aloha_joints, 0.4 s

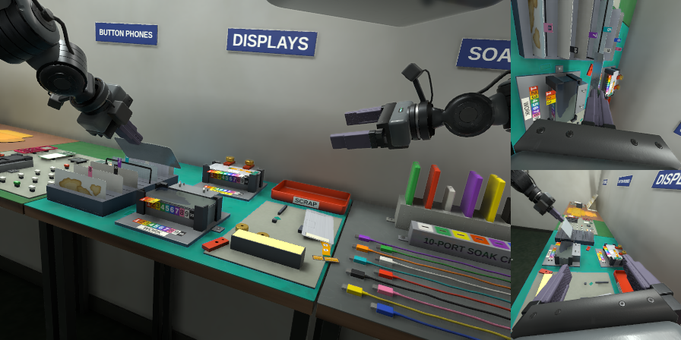R joints -66 48 -25 143 9 7 154, 173 -89 250, 69 68 -26, 72 -58 38, 94. L joints 27 97 -96 129 22 -4 -36, 308 335 178, 64 -43 -63, 53 -35 78, 0. Torso joints 594. Base. Camera -428 224 316, 94 -22 -25, -19 -98 10
[0.469, 1.700, -1.677, 2.258, 0.381, -0.064, -0.632, 0.00, -1.154, 0.841, -0.428, 2.497, 0.157, 0.114, 2.687, 1.00, 0.594, 0.000, 0.000, 0.000]

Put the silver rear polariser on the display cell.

[0.294, 1.440, -1.868, 2.088, 0.935, 0.174, -0.806, 0.00, -1.155, 0.841, -0.427, 2.497, 0.158, 0.115, 2.687, 1.00, 0.594, 0.000, 0.000, 0.000]
